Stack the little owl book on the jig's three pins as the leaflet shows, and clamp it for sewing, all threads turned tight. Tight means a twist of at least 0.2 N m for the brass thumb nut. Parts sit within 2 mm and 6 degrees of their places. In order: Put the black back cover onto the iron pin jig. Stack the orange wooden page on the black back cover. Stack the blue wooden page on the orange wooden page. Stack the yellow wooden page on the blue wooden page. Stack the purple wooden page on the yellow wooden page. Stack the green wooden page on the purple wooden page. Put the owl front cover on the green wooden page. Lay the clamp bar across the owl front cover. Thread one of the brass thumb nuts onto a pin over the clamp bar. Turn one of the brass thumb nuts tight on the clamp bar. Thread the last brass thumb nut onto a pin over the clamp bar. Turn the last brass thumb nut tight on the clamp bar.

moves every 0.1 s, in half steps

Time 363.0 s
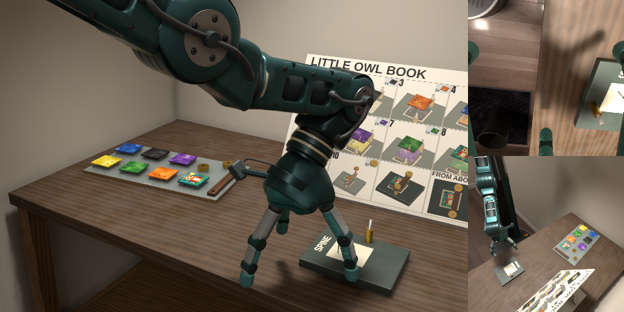C523 R524602397500600500581500559148t500416653i573542653m427542653e489519372

hold
R505498504501504498500t500506500i495497500m505497500
R512496508502512494500t500512500i490494500m510494500
R521492516505520491500t500511500i490494500m510494500
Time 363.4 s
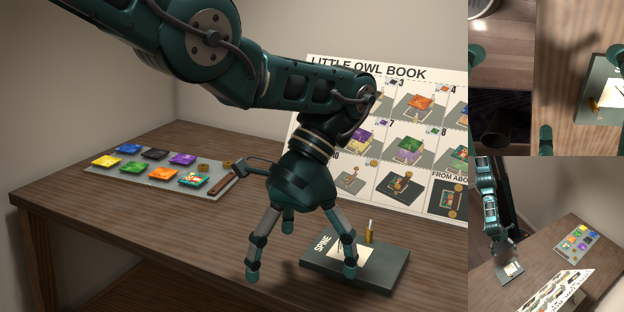C523 R526601398503600501584497554133t500425653i565537653m435537653e489518371

R527490518508528488500t500509500i491495500m509495500
R531486522508534488500t500506500i491495500m509495500
R530486518506536490500t500505500i491495500m509495500
R527484515507538492500t500505500i491495500m509495500
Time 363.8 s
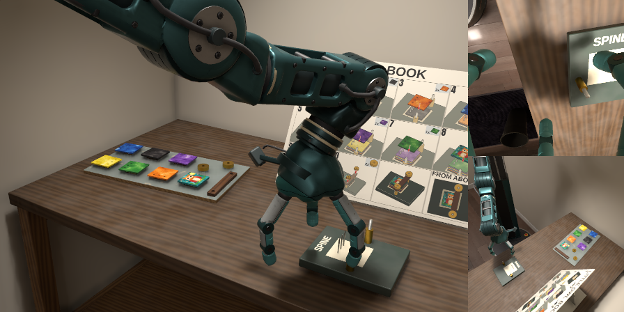C523 R532598402511599504594488533111t500433653i554531653m446531653e491518371

R518488510507538495500t500507500i491495500m509495500
R510492504504538501500t500508500i490494500m510494500
R503494497503538505500t500508500i490494500m510494500
R499496492501538508500t500508500i490494500m510494500
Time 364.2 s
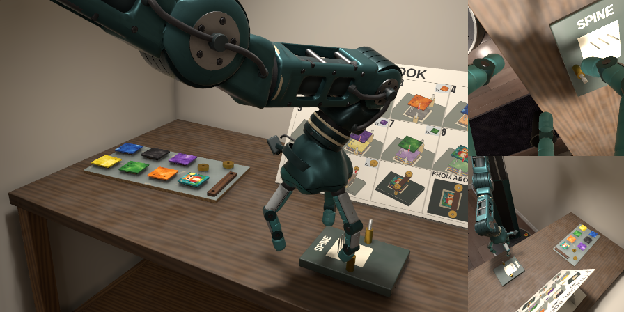C523 R534597403511599504599489505087t500443653i543525653m458525653e491519368

R498498487499536510500t500508500i496498500m504498500
R499498486499536510500t500508500i495497500m505497500
R500496484499538510500t500510500
R502496483501538508500t500503499i494497499m506497499
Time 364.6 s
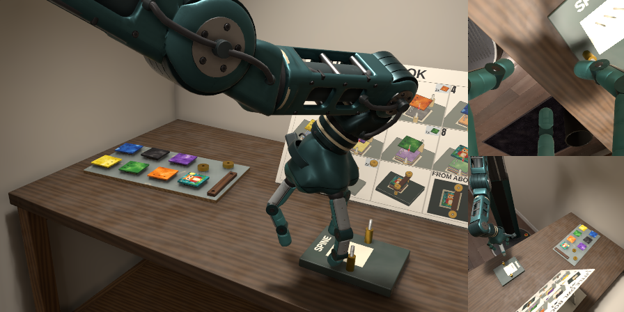C523 R534596400504600500597496478071t500454653i537521653m463521653e493519365

R505494486499538507500t500516496i478488493m522488493
R508494488500538506500t500504500i499500500m501500500
R511492494500538503500t500511499i492495498m508495498
R512494495499538502500t500496502i511506503m489506503
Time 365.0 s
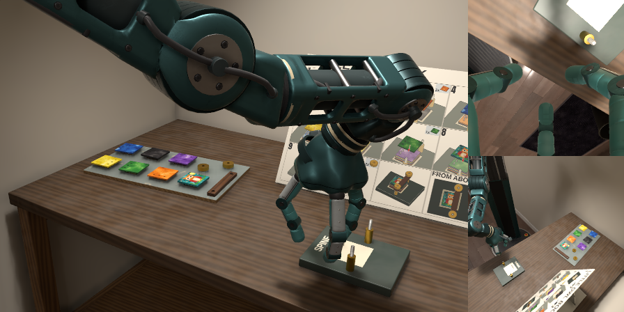C523 R535595398501600499588499452049t500464651i527516651m473516651e493522361

R513492498500538500500
R511492499500540500500
R511492499500540500500t500498500
R513492498500538500500
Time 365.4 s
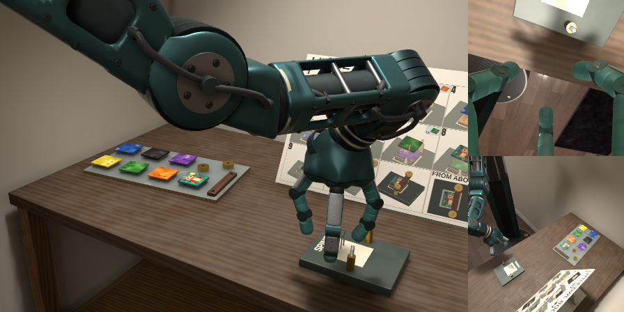C523 R538593397500600499571499430066t500459653i536521653m464521653e491526358

R513492498500538500500
R513492501501538498500
R513492501501538498500
R511492499500540500500
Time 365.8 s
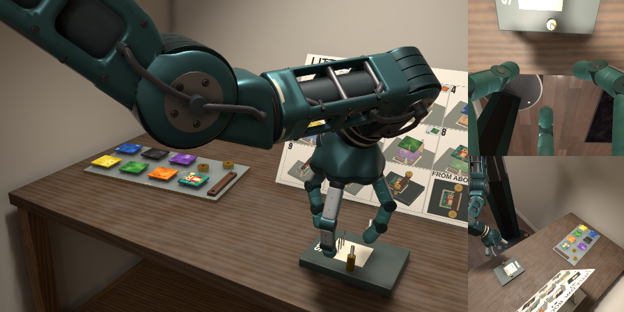C523 R541591397500600499549499413066t500459653i536521653m464521653e489529356

R513490498500540500500
R513492498500538500500
R513492498500538500500
R511492499500538500500
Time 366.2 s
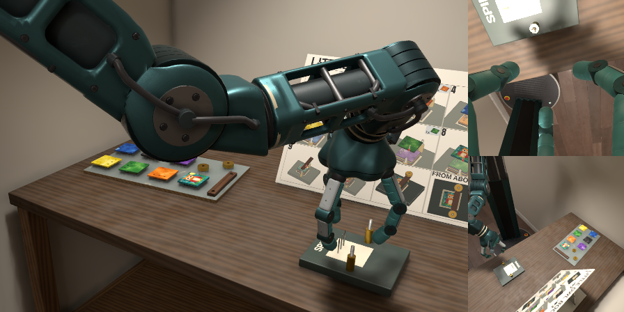C523 R543589397499600499523499403066t500459653i536521653m464521653e487531354

R511492499500538500500
R513490501500540497500
R511492499498540499500
R511492499500538500500
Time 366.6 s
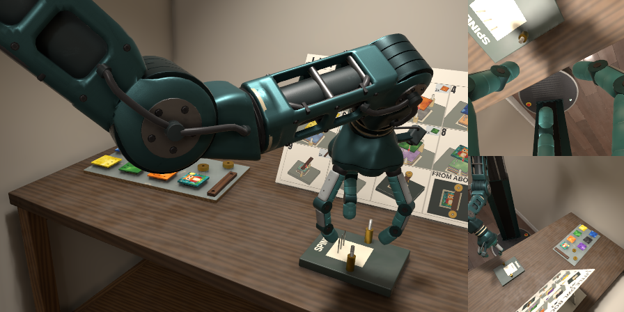C523 R545588397499600498494498400066t500459653i536521653m464521653e485534353

R513492498500538500500
R513492498500538500500
R511492499500538500500
R511492499498538499500
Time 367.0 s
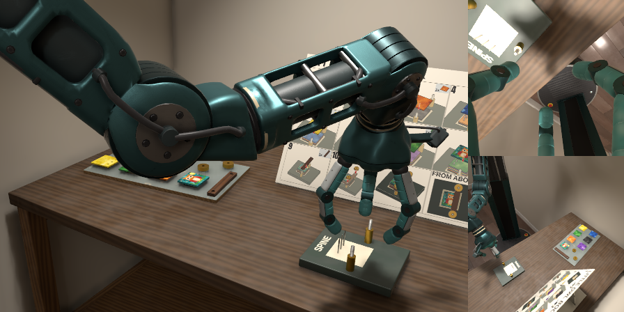C523 R548586397499600499467499406066t500459653i536521653m464521653e483535353

R513492498498540499500
R513490498501538498500
R511490499501538498500
R511492499501534498500
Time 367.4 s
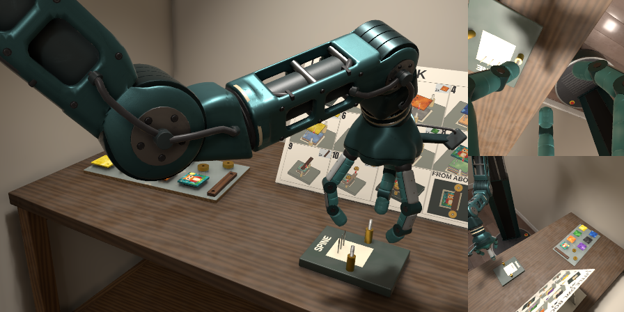C523 R550584396499600500445499416066t500459653i536521653m464521653e482536354

R510494501500530500500
R508494499500524500500
R507494501500518497500
R506496500500510497500
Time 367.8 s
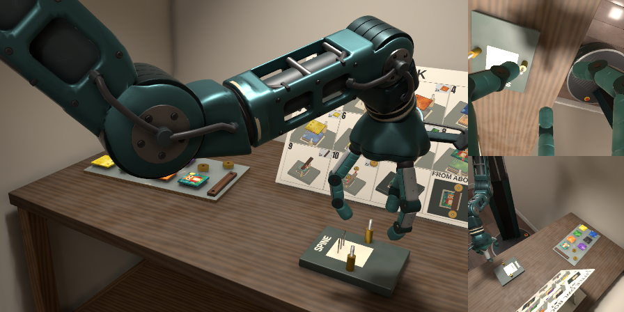C523 R552583396500600500430500429066t500459653i536521653m464521653e482536355

hold
hold
R500500500
B499500504
B498500513
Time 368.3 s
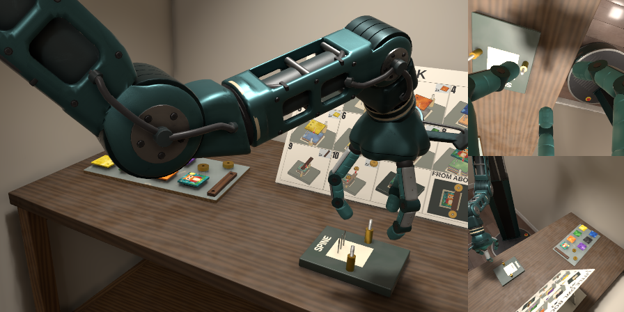C523 R552583397500600500430500429066t500459653i536521653m464521653e481536355

B496500528
R497500503 B493500542
B491500554
R496498502 B490499563
